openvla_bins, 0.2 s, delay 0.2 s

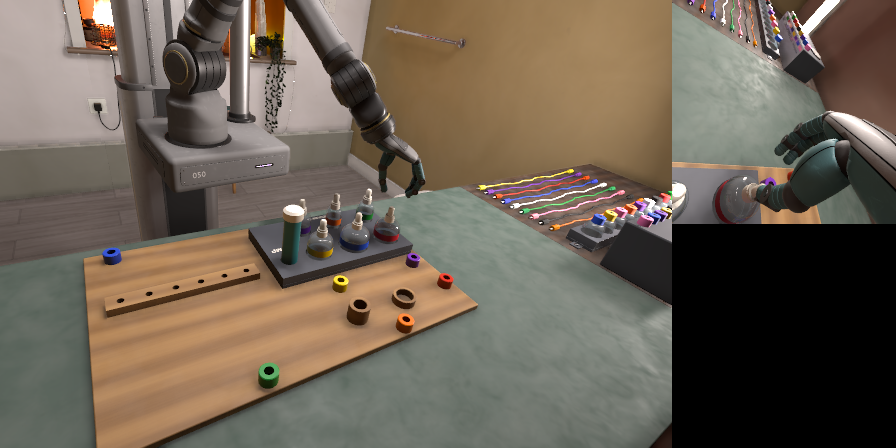R 121 -70 736, -8 86 51, 99 14 -6, 35, tips 13 16 105, 18 63 105, 3 63 105. Base. Camera 1177, 13 -85 -51

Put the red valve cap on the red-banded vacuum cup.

145 156 118 127 132 134 111 128 128 128 128 128 128 128 128 128 128 128 128
